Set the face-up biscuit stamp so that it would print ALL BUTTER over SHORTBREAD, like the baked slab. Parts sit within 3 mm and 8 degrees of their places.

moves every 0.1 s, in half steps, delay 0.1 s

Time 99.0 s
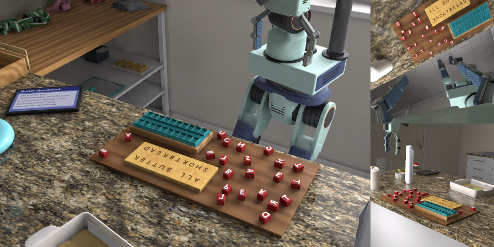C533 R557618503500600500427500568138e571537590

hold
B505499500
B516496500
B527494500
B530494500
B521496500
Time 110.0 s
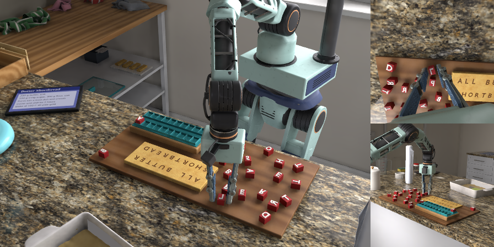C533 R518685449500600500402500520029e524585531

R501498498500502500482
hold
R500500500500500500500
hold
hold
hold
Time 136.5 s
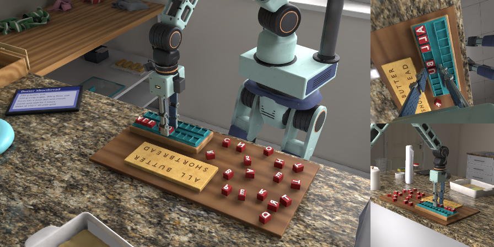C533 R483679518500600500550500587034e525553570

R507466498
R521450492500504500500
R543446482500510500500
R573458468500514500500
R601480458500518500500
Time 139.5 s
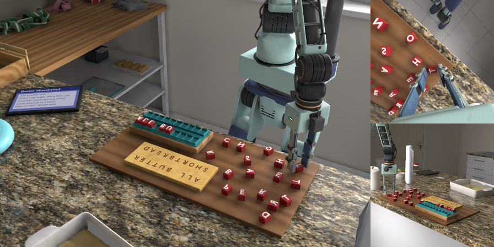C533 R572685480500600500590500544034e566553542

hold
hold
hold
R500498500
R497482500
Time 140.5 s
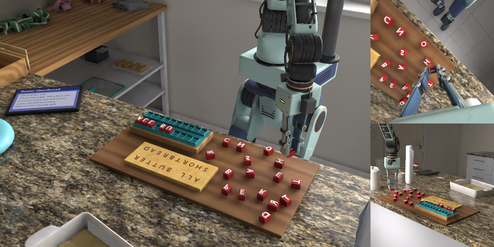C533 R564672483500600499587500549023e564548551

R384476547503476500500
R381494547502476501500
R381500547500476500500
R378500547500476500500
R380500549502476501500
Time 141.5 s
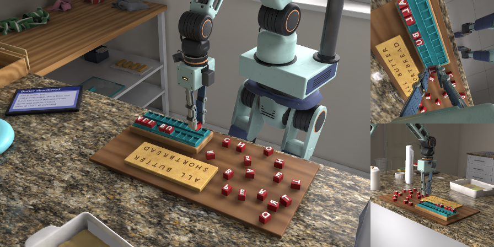C533 R500669510501600500558499582023e542545566

R435518525499486502500
R463514515500492503500
R485508505
hold
hold
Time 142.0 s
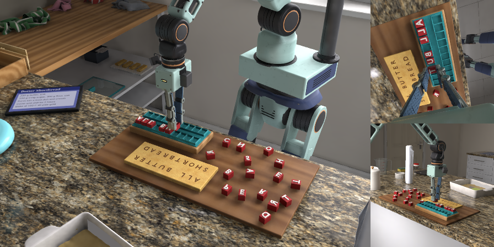C533 R487673514500600500550500586023e534549566

hold
R500510503
R500520503
R500522500
R500520500
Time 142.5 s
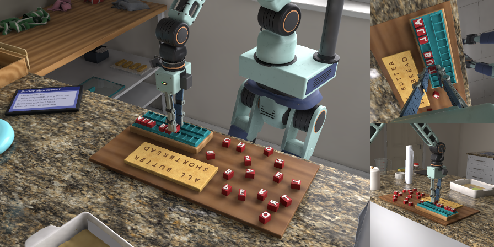C533 R488676515500600500550500586023e533550566

R500516500
R500512500
hold
hold
hold
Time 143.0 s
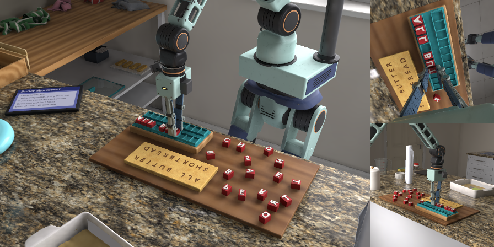C533 R487679515500600500550500586023e531551564

R500500500500498500511
hold
hold
R500500500
R501492498
R504478498500498500500
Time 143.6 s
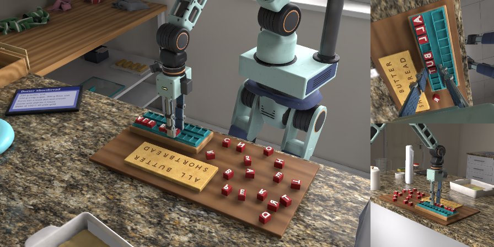C533 R487679515500600500550500587034e531551564

R518466489500488500500
R538462475500476500500
R565472459500460500500
R589488445500444500500
R606498434501432498500
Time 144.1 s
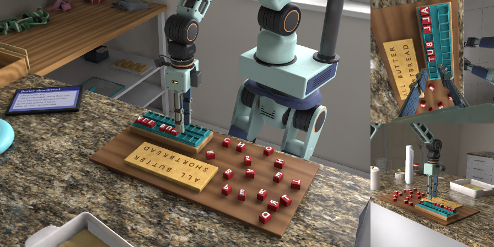C533 R496671510499600500533500594035e537548566

R612500428501428498500
R612500428500428500500e514508475
R613500429498428499500
R613500429500428497500
R614500428500428500500
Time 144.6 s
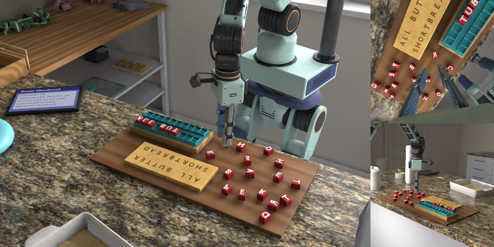C533 R525671491499600500468500595035e542549559

R613506429500428500500
R613514429498428499500
R605526432498432499500
R594536442498440499500
R575536454498452499500e505542446
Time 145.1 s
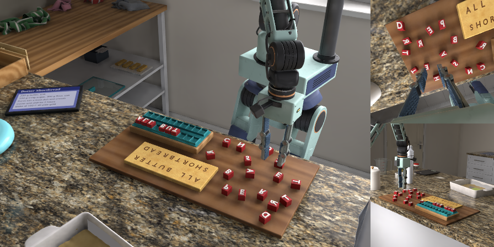C533 R556674471499600500415499553035e546556544

R548528470498470499500
R525518484498484499500
R508508494
hold
hold
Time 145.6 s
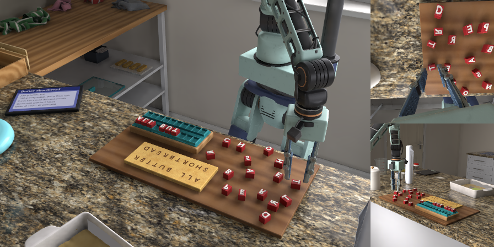C533 R568680464500600500404500529035e548564535

hold
R498510499500500500500
R500522497
R500524497
R500516500
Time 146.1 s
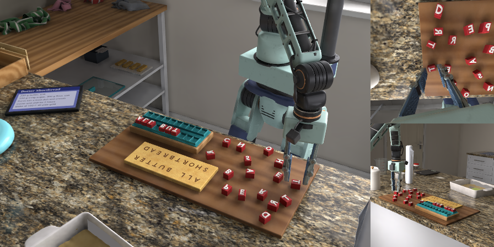C533 R568683463500600500404500529035e547565534

R500508500
hold
R500500500
hold
R500500500500500500483
hold
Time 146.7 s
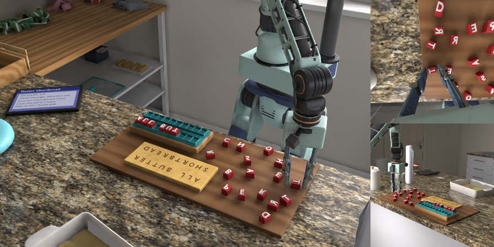C533 R568685463500600500404500529034e547566533

hold
hold
R500496500
R497482503500502500500
R492464506500506500500
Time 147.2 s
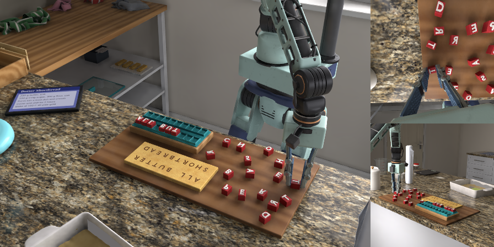C533 R568685463500600500404500529023e547566533

R474444517500518500500
R452432530500532500500
R425436546500550500500
R407454560501562498500
R398476565501568498500
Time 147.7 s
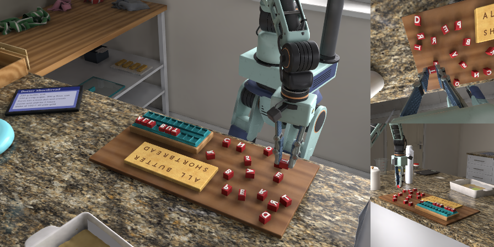C533 R557670470500600499414500551023e547555545

R394494566503572500500
R394500566502574501500e484480545
R394502569502574501500
R394500569502572501500
R395500568500572500500
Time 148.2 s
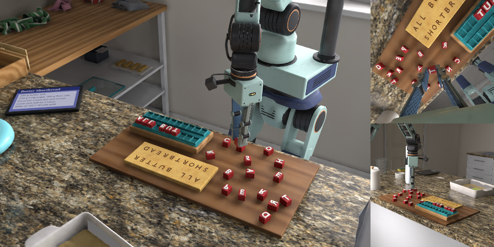C533 R529668488500600500466500594023e543548559

R396506566500570500500
R394512566502572501500
R405518560502564501500
R418522551502554501500
R444520536502538501500
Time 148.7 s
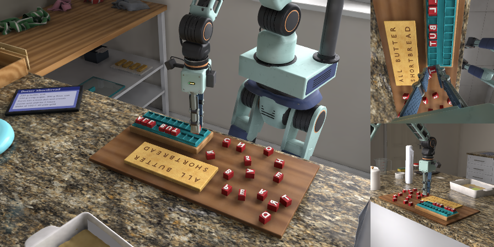C533 R501670506501600500531500595023e539547565

R465514522500524503500
R484506510500512503500
hold
hold
hold
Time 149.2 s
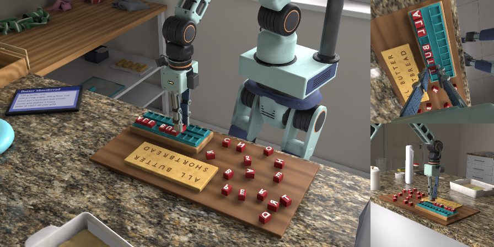C533 R492673512500600500551500586023e536549565

R500500500
R500506500
R500516500500498500500
R500522500
R500522500
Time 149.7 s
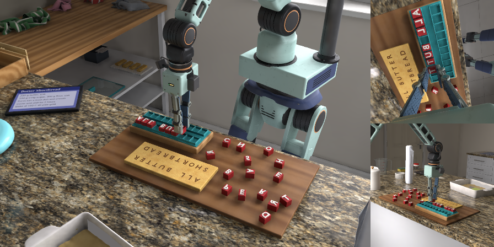C533 R492675512500600500550500587023e535549565

R502520501
R500516500
R500510500
hold
hold
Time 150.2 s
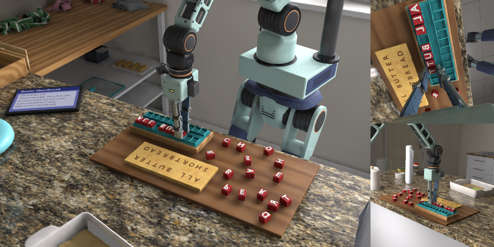C533 R492679512500600500550500587023e533551563

R500502500500500500511
hold
hold
hold
R502488501
R500466500
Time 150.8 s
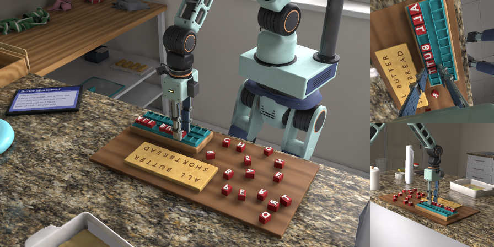C533 R492679512500600500550500587034e533551563

R505450494
R512444484500498500500
R525458463500494500500
R541480438500490500500e505506483
R556498416501486498500
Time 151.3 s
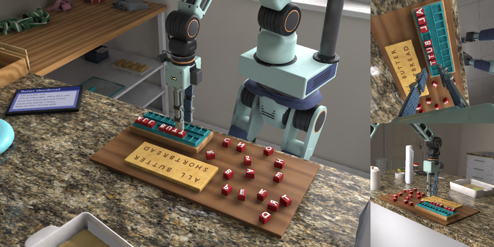C533 R495668508500600500548500588035e539547565

R566502401500484500500
R573504393500484500500
R575510393500484500500
R573522393498484499500
R571534395497484500500
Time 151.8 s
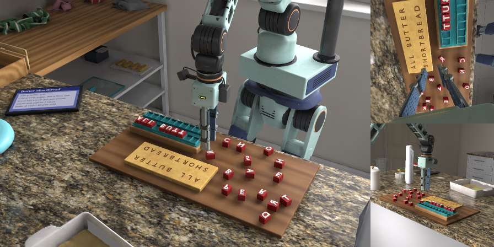C533 R513668481500600501535499594035e540554551

R570540399497484500500
R564542410497486500500
R547536429497488500500
R528526456
R514514478498496499500
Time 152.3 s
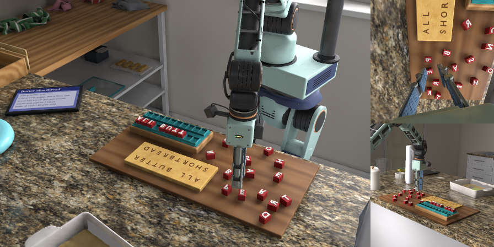C533 R530678456500600501522499598035e544568533

R505506491
hold
hold
hold
R499510502
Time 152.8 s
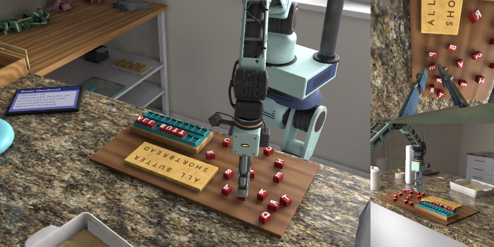C533 R532680453500600500520500598034e544571530

R499520504
R499524504e493508496
R498518499e493508496
Re497506497
R500502500
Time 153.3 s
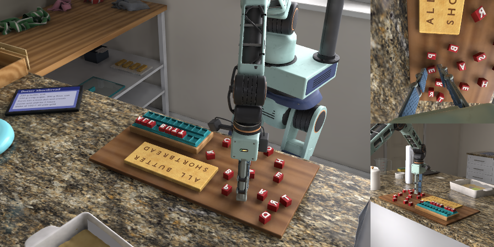C533 R532685453500600500520500598035e543572529

hold
hold
R500500500500500500483
hold
hold
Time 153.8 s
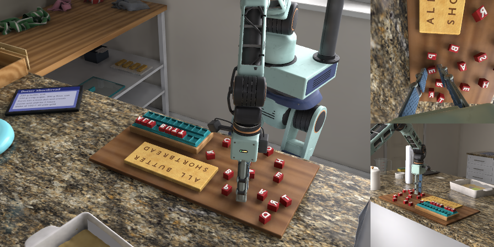C533 R532685453500600500520500598034e543572529

hold
R500496500
R499482502
R495464509500502500500
R483444528500506500500
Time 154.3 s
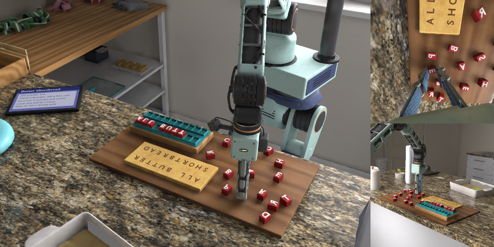C533 R532684453500600500520500598023e543572530

R468434552500508500500
R450438578500512500500
R438454597503516500500
R430476609503518500500
R429494611503520500500e483460568
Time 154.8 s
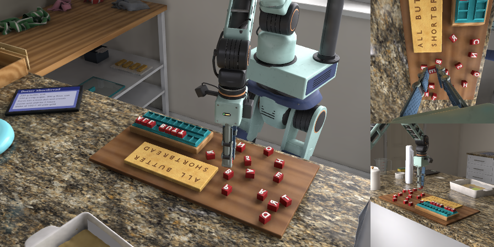C533 R521668470500600499529501596023e542557545

R428506612501520498500
R429512611501518498500
R436518600502516501500
R445520587502514501500
R463518560502510501500
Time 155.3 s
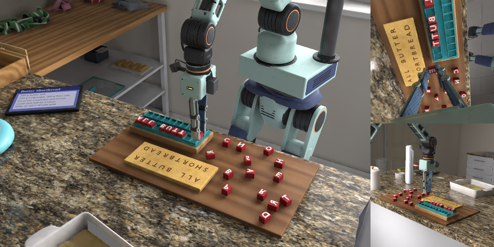C533 R503670500500600499545500589023e539549562

R477514535500506500500
R488508516
hold
hold
hold
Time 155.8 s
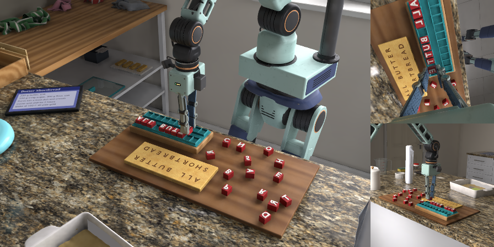C533 R497673509500600499550500587023e537548565

R500510500502502501500
R500520500
R501524498
R501520498
R500516500
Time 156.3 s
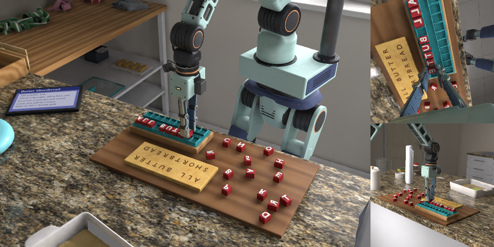C533 R497677509500600500551500586023e536549563

R500512500
hold
hold
R500502500498500499511
hold
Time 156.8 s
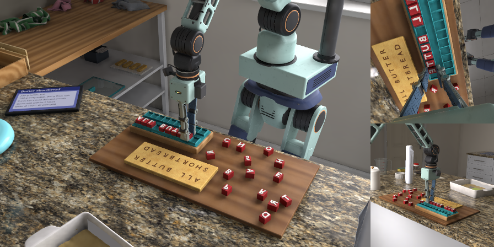C533 R497679509499600500551500586023e535550562

R500500500500500500500
hold
R501496498
R501480498500502500500
R504462495500508500500
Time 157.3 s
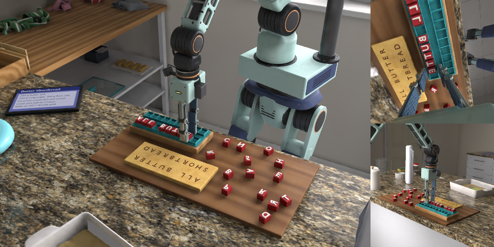C533 R497679509500600500551500586035e535550562

R515454486500522500500
R527460476500538500500
R540488463500556500500
R548516454500570500500
R548536454500572500500
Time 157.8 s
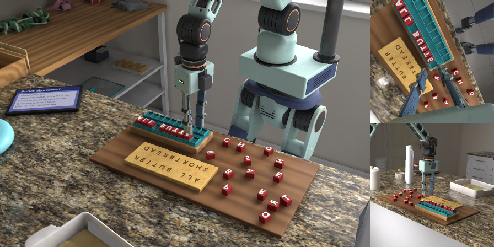C533 R503670504500600500573501568035e542547562

R543544460500564500500e507520458
R531538471500546500500e502518467
R520530483498530499500
R508516494
R503506500500504500500
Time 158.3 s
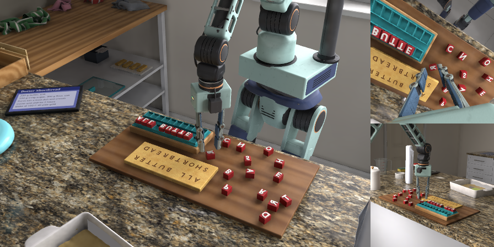C533 R512680494500600500597500524035e545552552

hold
hold
R500510500
R500520500
R500522500
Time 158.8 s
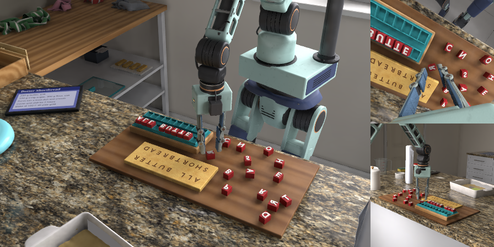C533 R513681494500600500597500522035e544552551

R500516500
R500510500
hold
hold
R500498500
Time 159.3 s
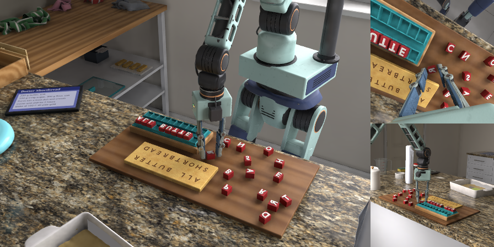C533 R513685494500600500597500522035e543554549

hold
hold
R500500500500500500483
hold
hold
hold
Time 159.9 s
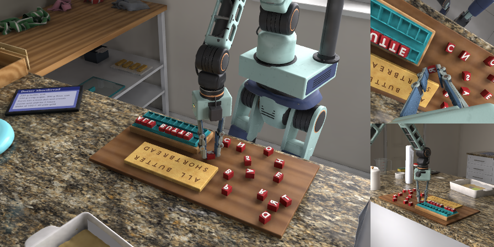C533 R513685494500600500597500522024e543554549

hold
hold
R497492503500494500500
R493476508500486500500
R487458515500472500500
R478444526500452500500
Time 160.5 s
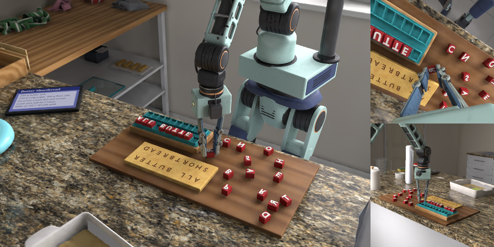C533 R512683495500600500596500527023e544552551

R468442533501436498500
R466456539501426498500
R467480535501428498500
R473502527500442500500
R481512518500462500500
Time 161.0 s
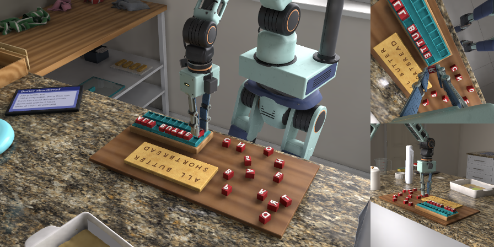C533 R504671504500600500565500576023e541547563

R491512511500480500500
R497506503
hold
R500502500502500501500
hold
